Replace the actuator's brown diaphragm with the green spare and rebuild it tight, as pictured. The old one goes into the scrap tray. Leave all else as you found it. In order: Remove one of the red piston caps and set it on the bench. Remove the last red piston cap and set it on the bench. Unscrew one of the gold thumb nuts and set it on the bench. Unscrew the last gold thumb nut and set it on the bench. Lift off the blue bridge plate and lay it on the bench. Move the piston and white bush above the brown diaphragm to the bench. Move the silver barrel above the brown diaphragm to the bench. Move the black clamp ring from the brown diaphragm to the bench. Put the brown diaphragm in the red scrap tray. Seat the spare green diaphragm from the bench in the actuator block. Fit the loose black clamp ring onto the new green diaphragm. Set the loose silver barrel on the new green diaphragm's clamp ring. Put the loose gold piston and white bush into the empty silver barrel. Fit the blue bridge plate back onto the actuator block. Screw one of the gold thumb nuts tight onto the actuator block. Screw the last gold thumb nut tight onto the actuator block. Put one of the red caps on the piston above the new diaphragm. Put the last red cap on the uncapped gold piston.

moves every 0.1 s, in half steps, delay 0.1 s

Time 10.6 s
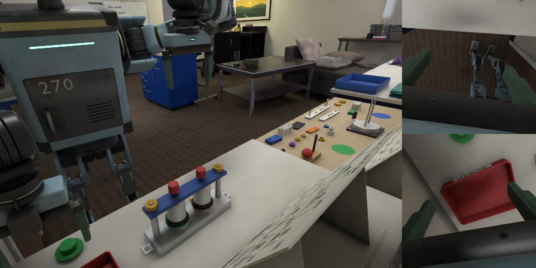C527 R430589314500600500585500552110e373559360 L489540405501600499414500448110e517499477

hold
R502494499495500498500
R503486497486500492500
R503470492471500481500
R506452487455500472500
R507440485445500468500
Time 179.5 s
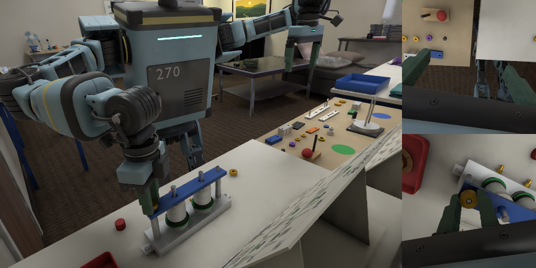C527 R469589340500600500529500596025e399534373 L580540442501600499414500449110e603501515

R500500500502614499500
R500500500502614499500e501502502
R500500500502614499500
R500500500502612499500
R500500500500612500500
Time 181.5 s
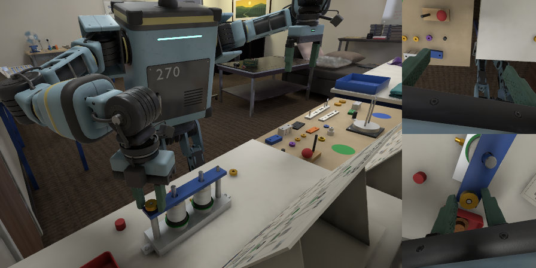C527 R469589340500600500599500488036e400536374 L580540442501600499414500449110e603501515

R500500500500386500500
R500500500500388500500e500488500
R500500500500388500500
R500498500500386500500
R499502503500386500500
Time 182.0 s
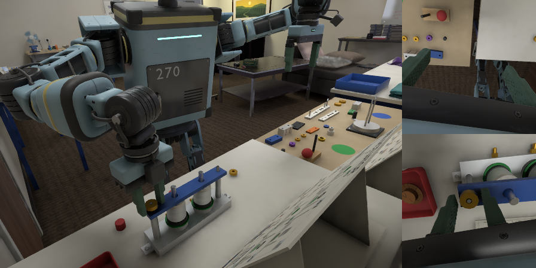C527 R469589339500600500558500581036e400534373 L580540442501600499414500449110e603500515

R500500500500386500500
R499500498500386500500e499490498
R500500500500386500500
R500498500500388500500
R500500500500388500500
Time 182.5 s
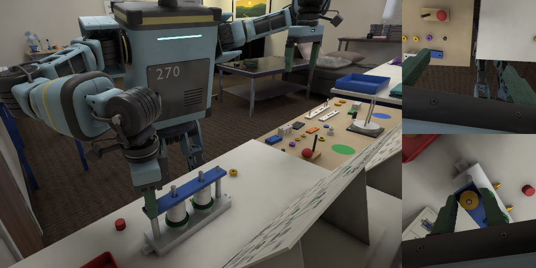C527 R469589340500600500456500590036e400533373 L580540442501600499414500449110e603501515

R500500500499386498500e497492499
R500500500499386498500
R500500500500386500500
R502500499500388500500
R502500499500398500500e499492498
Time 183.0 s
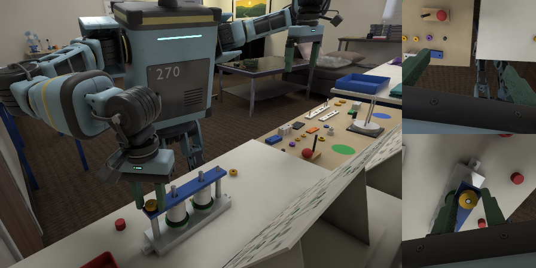C527 R469589340500600500401500515036e399532373 L580540442501600499414500449110e603501515

R500500500499438498500
hold
R500498500500498500500
hold
R500500500500500500464
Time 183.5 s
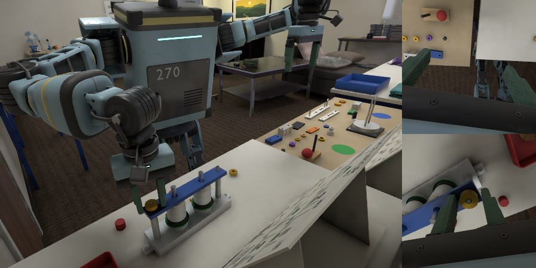C527 R469589340500600500410500457036e399531373 L580540443501600499414500449110e603501515

hold
hold
hold
R500500500500512500500
R500500500500552500500
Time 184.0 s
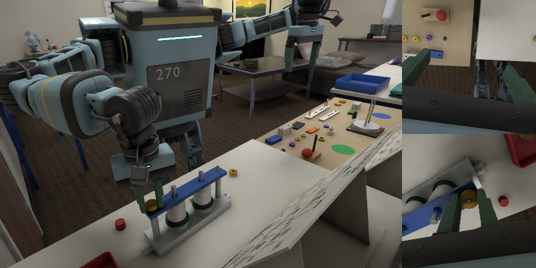C527 R469589340500600500410500457025e399531373 L580540442501600499414500449110e603501515

R500500500500590500500
R500500500500606500500
R500500500500608500500e503500501
R500500500500610500500
R500500500501610502500
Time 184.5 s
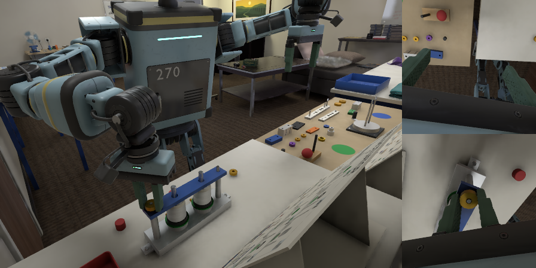C527 R469589340500600500405500532025e399532373 L580540442501600499414500449110e603501515

R500500500501610502500
R500500500500610500500e500502500
R500500500500610500500
R498500501500610500500
R500500500500610500500
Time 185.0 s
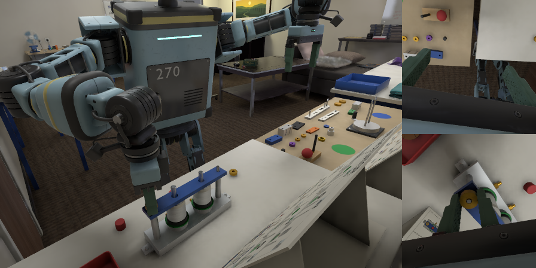C527 R469589340500600500480500598025e400533373 L580540442501600499414500449110e603501515

R500500500500610500500e500502500
R500500500500610500500
R500500500500610500500
R500500500500610500500
R500500500500610500500e500504500
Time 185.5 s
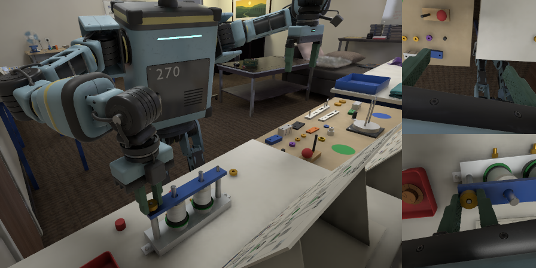C527 R469589340500600500574500567024e400535373 L580540442501600499414500449110e603501515

R500500500500610500500
R500500500500604500500
R500500500500576500500
R500500500500550500500
R500500500500540500500
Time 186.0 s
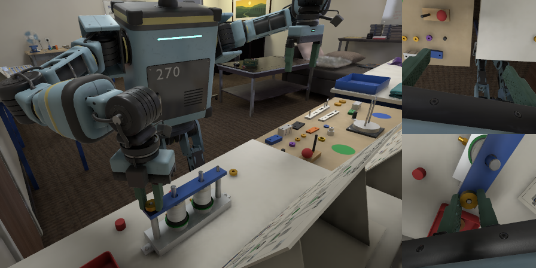C527 R469589340500600500598500481024e400537374 L580540442501600499414500449110e603501515

R500500500500538500500
R500500500500538500500e498496501
R500500500500538500500
R498500501500538500500
R498500501500536500500
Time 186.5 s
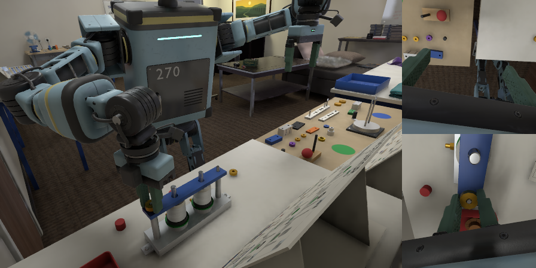C527 R469589340500600500586500449024e400537374 L580540442501600499414500449110e603501515

R500500500500536500500
R500500500500538500500
R500500500500538500500
R498500501500538500500
R498500501500538500500
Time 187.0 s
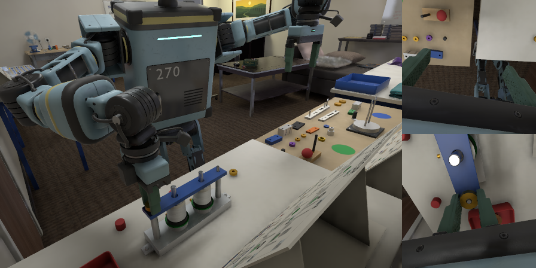C527 R469589340500600500560500420024e400538374 L580540442501600499414500449110e603501515

R498500501500536500500
R498500501500536500500
R498500501500538500500e499496498
R498500501500540500500
R498500501500538500500
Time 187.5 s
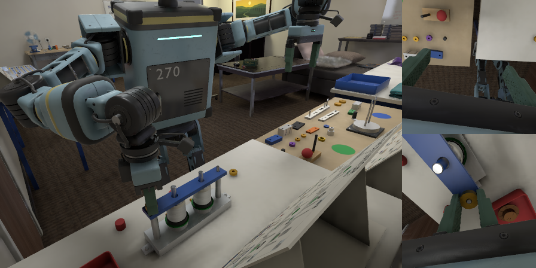C527 R469589340500600500533500406024e400539374 L580540442501600499414500449110e603501515

R498500501500528500500
R500500500500518500500
R500500500500494500500
hold
hold
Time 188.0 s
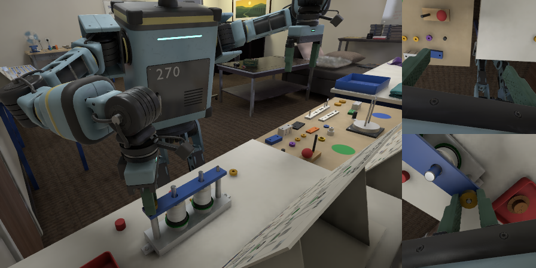C527 R469589340500600500512500401024e400539374 L580540442501600499414500449110e603501515

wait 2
R500500500500498500521
hold
R500498500
hold
R500498500500498500500
R500500500
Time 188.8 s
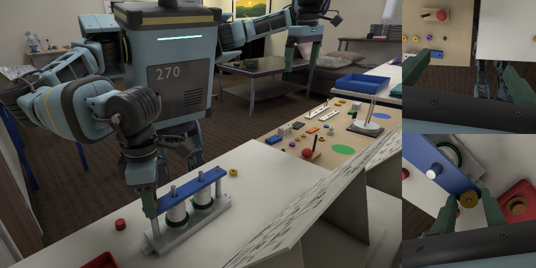C527 R469589340500600500514500401044e400539374 L580540442501600499414500449110e603501515

hold
hold
R500484500
R501470502500498500500
R503466503500492500500
R507470508500484500500
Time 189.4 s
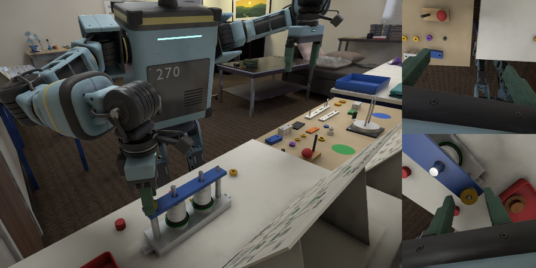C527 R469586340500600500516500401045e400538374 L580540442501600499414500449110e603501515

R517476523500462500500
R529482536500438500500
R537490548501424502500
R545496556501418502500e526494494
R547500557500414500500e526494496
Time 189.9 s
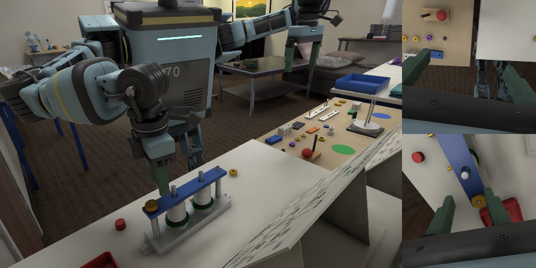C527 R475580347500600500556500417045e403536373 L580540442501600499414500449110e603501515

R547500557500414500500e529498497
R546500558502414499500e533500498
R546504559502414499500e536502499
R546500558500414500500e538498498
R546500558500414500500
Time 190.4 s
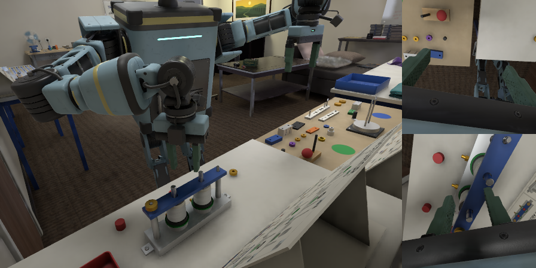C527 R488580363500600500599500484045e411535372 L580540442501600499414500449110e603501515

R546504558500414500500
R547504555500414500500
R545510556500414500500
R545516556502414499500
R542524555502414499500e544502509
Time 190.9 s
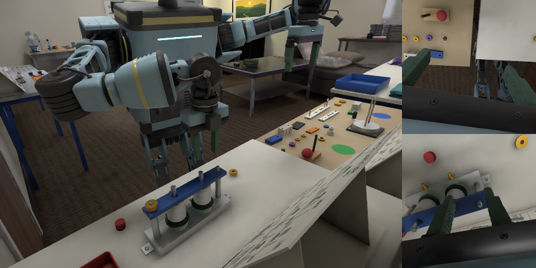C527 R500582379500600500579500561045e424536373 L580540442501600499414500449110e603501515

R541532551500414500500
R539538547499414498500
R537548546502414499500
R533548541500414500500
R533550541499414498500
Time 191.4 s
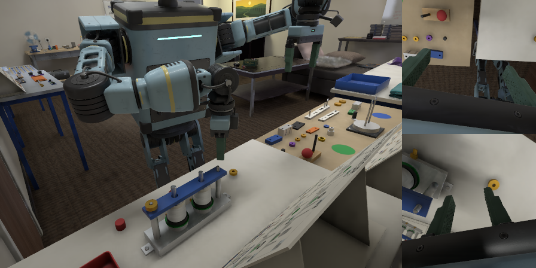C527 R511591392500600500509500600045e436539376 L580541443501600499414500449110e603501515

R533550541499414498500e538512515
R530546540500420500500e538508515
R523532527500440500500
R515522518500460500500
R507510508500480500500
